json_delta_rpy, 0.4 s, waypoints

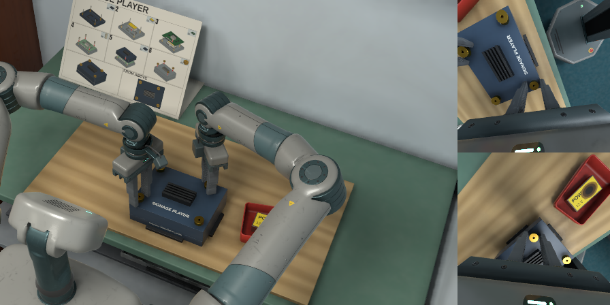R 617 -54 893, 0 0 -100, -75 -66 0, 34. L 500 85 892, 0 0 -100, -97 25 0, 34. Base. Camera -455 -482 2214, 65 23 -72, 40 -91 7

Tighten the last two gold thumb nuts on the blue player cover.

{"right": {"position": {"x": -0.1, "y": -0.2, "z": 0.0}, "rotation": {"roll": 0.1, "pitch": 0.1, "yaw": 63.4}}, "left": {"position": {"x": 0.1, "y": -0.1, "z": -0.2}, "rotation": {"roll": -0.1, "pitch": 0.0, "yaw": 63.4}}, "base": {"forward": -0.1, "left": -0.1, "turn_left": 0.0}}
